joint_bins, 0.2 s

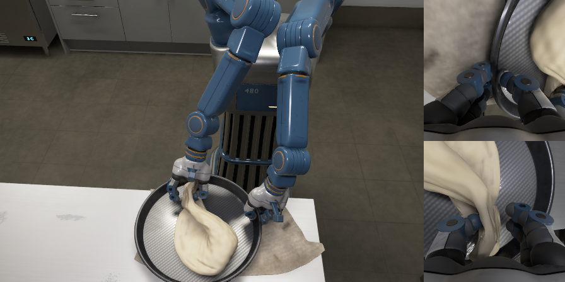R joints -29 79 -52 99 145 17 -32, 590 -228 44, 53 -20 -82, -9 -98 18, 26, tips 0 -21 113, 15 26 118, -16 31 118. L joints -25 89 -41 54 54 45 87, 632 -22 29, 15 -29 -95, 22 -92 32, 0, tips 0 13 116, 15 -9 120, -15 -9 120. Torso joints 308. Camera 1156 -111 925, -66 -5 -75, -7 100 -1

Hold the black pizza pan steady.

128 128 128 128 128 128 128 136 128 119 127 129 129 128 127 127 128 128 128 128 128 128 128 128 0 128 128 128 128 128 128 128 128 128 128
